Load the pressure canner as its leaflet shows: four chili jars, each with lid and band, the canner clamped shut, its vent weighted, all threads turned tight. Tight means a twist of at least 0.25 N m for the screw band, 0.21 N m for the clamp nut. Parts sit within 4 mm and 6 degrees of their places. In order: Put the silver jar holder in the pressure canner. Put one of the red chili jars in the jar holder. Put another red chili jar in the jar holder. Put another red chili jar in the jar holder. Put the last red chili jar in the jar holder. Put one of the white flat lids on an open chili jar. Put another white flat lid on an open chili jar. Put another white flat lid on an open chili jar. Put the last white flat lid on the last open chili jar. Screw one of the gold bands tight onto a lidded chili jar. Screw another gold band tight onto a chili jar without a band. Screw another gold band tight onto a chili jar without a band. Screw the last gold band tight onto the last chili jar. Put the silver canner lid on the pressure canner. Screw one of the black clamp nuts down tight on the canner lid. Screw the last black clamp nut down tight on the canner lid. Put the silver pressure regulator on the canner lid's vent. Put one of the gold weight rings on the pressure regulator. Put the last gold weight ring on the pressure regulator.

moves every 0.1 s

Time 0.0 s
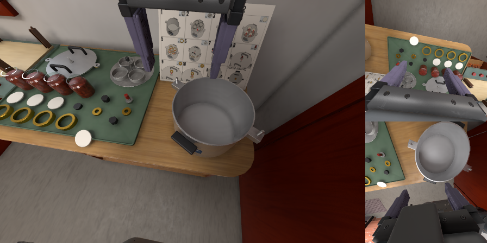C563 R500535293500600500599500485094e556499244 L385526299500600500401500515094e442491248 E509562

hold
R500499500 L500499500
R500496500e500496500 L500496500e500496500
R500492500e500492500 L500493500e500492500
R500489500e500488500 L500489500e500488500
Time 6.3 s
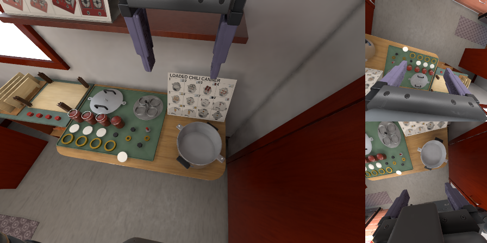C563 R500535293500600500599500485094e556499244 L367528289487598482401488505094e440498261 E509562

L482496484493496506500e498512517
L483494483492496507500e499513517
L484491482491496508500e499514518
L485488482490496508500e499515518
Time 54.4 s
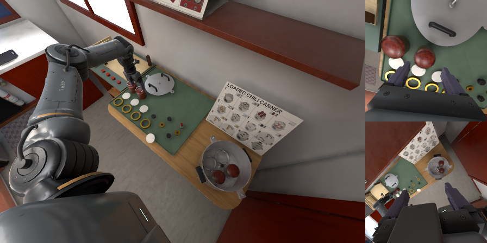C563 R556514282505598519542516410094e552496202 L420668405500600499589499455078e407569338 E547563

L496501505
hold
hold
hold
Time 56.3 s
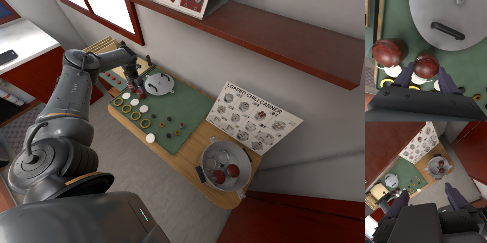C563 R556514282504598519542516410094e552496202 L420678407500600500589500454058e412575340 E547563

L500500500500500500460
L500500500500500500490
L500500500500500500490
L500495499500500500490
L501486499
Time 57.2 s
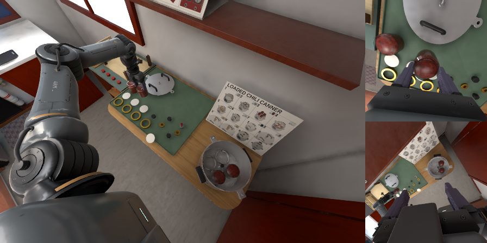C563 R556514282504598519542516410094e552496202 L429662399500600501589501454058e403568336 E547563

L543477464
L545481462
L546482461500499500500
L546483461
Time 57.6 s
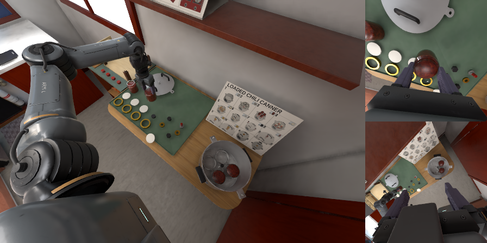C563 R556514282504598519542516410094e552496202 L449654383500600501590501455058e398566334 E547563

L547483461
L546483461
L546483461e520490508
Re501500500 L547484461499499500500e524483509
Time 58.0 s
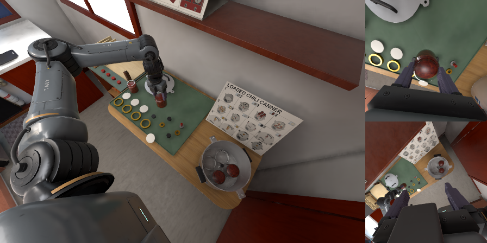C563 R556515282505598519542516410094e552496202 L469648365500600501590500456058e403564336 E547563

L547483461e530479509
L545483461e533479508
L546483461e537474506
L546484461500499500500e539477505
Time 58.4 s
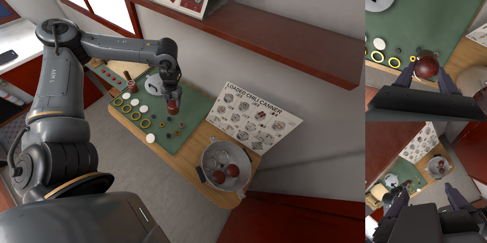C563 R556514282504598519542516410094e552496202 L489640348500600500590500456058e418553340 E547563

L546483461e543475502
L546483461e547473498
L546482462e547478496
L546483461e548482493
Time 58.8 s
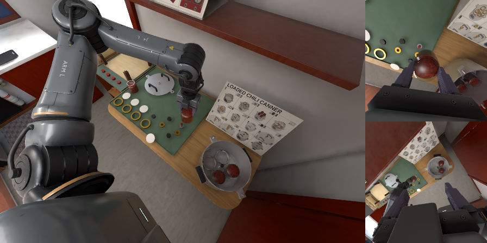C563 R556514282505598519542516410094e552496202 L510633331500600501590501457058e438543340 E547563

L546483461499499500500e549477487
L545484462e548479484
L546485462e548486483
L547489460500500499500e549492481
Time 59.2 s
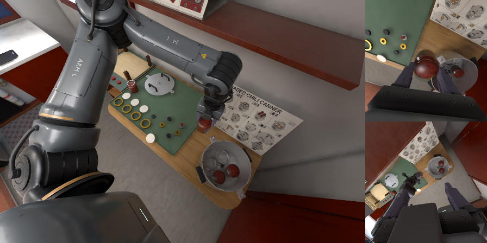C563 R556514282505598519542516410094e552496202 L530627313499600500591500458058e460535333 E547563

L547494460e549496478
L546500461500499500500e549501475
L543511463e548508475
L539526466e545517476
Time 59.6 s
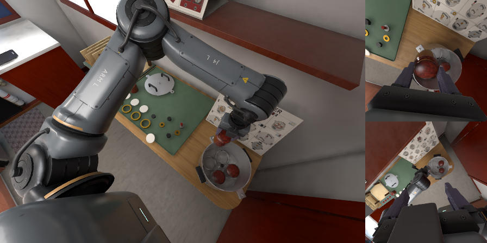C563 R556514282505598519542516410094e552496202 L550630296499600500591501459058e482536323 E547563

L533539472e540525479
L525549479e533533484
L518553486e526539489
L511555491e518539493
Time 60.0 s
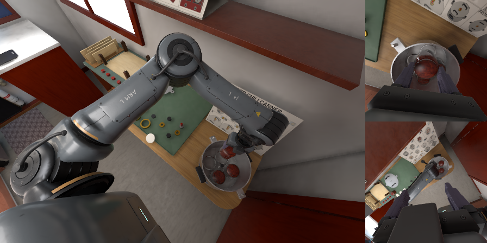C563 R556514282504598519542516410094e552496202 L561652287499600500591500459058e498550315 E547563

L505549496e512533495
L502537500e507524497
L501523502e503515499
L500513501e501507500
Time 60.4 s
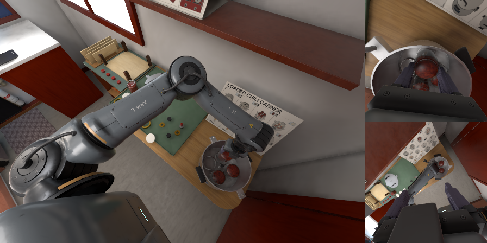C563 R556514282504598519542516410094e552496202 L562667287500600500591500459058e502562313 E547563

L499506501
hold
L500499501500499500500
hold
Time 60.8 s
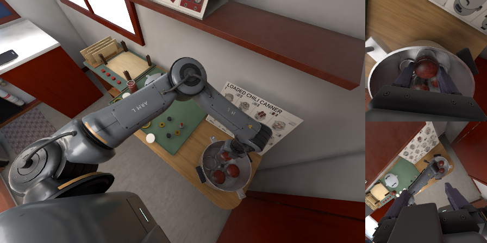C563 R556514282504598519542516410094e552496202 L562668287500600500592500460058e502562313 E547563

hold
L500505500
L501512500
L501513499
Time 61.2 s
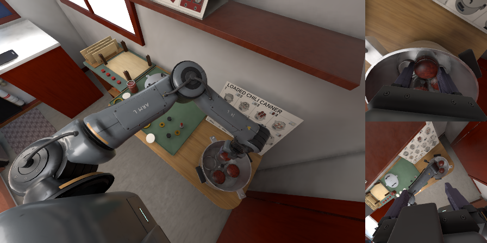C563 R556514282504598519542516410094e552496202 L562672287500600500592500460058e503565312 E547563

L501509499
L500508500
L500509500
L500507500
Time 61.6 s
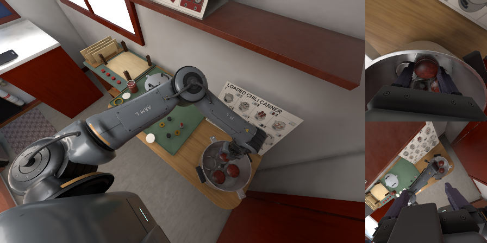C563 R556514282504598519542516410094e552496202 L562676287500600500592500460058e504568311 E547563

L500504500
L500502500
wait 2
L500501500500500500519
hold
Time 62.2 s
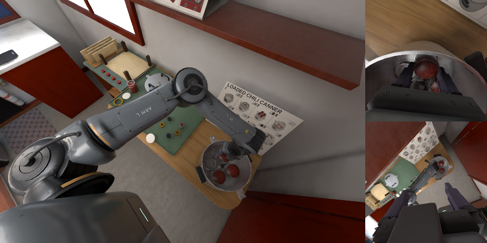C563 R556514282504598519542516410094e552496202 L562677287500600500592500460058e504569311 E547563

hold
hold
hold
hold
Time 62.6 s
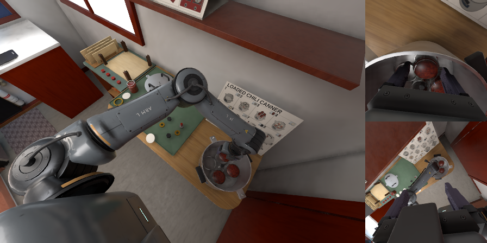C563 R556514282504598519542516410094e552496202 L562677287500600500592500460077e504569311 E547563

L500494500
L500485500
L500471501
L500457500
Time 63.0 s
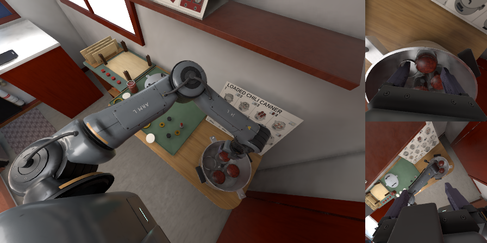C563 R556514282504598519542516410094e552496202 L562668287500600500592500460077e503564312 E547563

L500448500e492464504
L500447500
L500454500
L500468500
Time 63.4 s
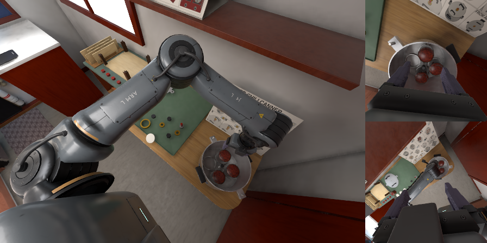C563 R556514282504598519542516410094e552496202 L562647287500600500592500460077e499550314 E547563

L500482500
L500493499
hold
hold
hold
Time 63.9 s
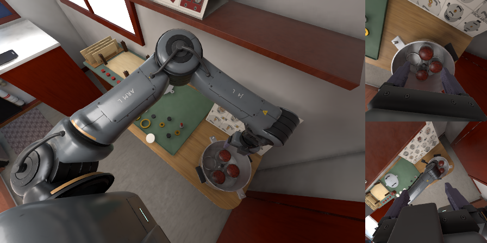C563 R556514282504598519542516410094e552496202 L562644287500600500592500460077e498548314 E547563

B499504501
B495516505
B491531510
B488542513
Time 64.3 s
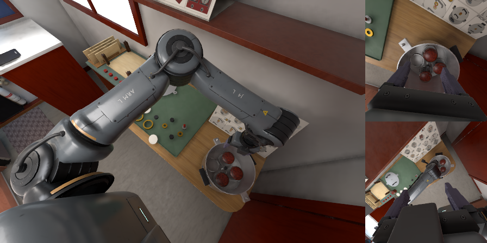C563 R556514282504598519542516410094e552496202 L562644286500600500592500460077e498548314 E547563

B487545513
B488540511
B492528508
B497511504
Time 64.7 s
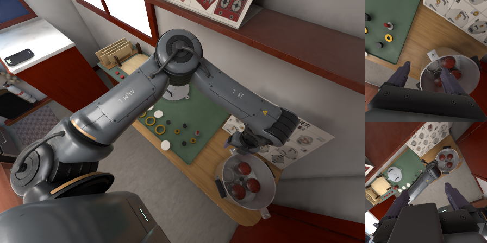C563 R556514282504598519542516410094e551496202 L561644287500600500592500460077e497548314 E547563

hold
hold
hold
hold
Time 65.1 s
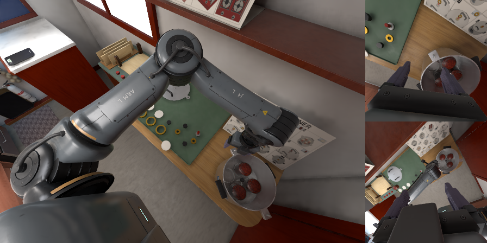C563 R556514282505598519542516410094e552496202 L562644287500600500592500460077e498548314 E547563

hold
L493501507500499500500
L485503515500497500500
L475505524500496500500
